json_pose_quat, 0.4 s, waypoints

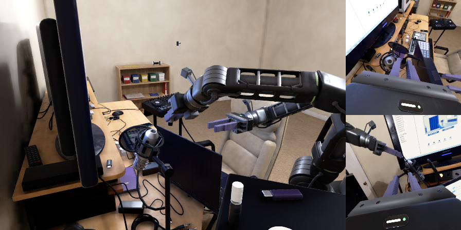R 345 389 414, -6 100 -1, 100 6 -5, 32. L 336 566 481, 78 15 -61, 10 -99 -12, 19. Camera -388 861 771, 87 -36 -34, -38 -92 0
{"right": {"position": [0.345, 0.389, 0.414], "rotation": [0.526, -0.500, -0.503, -0.470], "gripper": 0.032}, "left": {"position": [0.336, 0.566, 0.481], "rotation": [0.075, -0.898, -0.022, -0.434], "gripper": 0.019}}

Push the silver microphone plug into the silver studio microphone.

{"right": {"position": [0.346, 0.389, 0.413], "rotation": [0.526, -0.499, -0.504, -0.469]}, "left": {"position": [0.339, 0.609, 0.481], "rotation": [0.094, -0.882, -0.003, -0.462], "gripper": 0.000}}
